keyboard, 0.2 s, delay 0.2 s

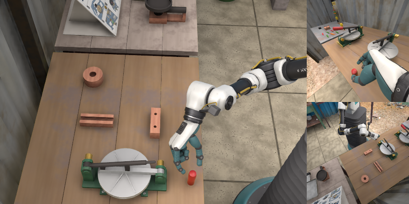R 129 1055 505, 31 74 -59, -89 0 -46, 26, tips 15 18 124, 15 75 125, 6 43 74, -10 40 66, -21 39 60. Base. Camera 1148, 1 82 58, 100 -1 0

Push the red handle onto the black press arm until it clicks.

> d2 f11 s4 q1 x7
